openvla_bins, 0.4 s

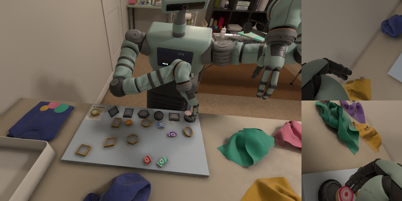R 176 55 707, -3 75 66, 49 59 -64, 28, tips 13 17 104, 17 57 105, 3 57 105. L 314 -47 451, -2 75 66, 28 -63 72, 81, tips 13 10 103, 18 -89 104, 3 -90 105. Base. Camera 560, 2 -75 -66

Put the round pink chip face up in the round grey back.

137 130 130 128 130 129 40 127 128 128 128 128 128 129 127 128 128 128 128 128 128 128 255 128 128 128 128 128 128 128 128 128 128 128 128
